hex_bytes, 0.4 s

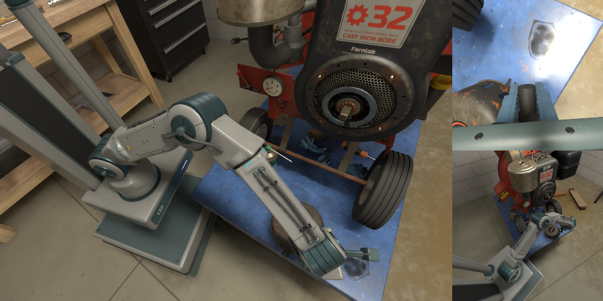R 196 671 123, 35 92 15, 0 16 -99, 20. Base. Camera 775, -12 78 61, 99 15 0

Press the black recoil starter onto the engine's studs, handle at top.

7CA6B65C181E87750EDD28008007FD
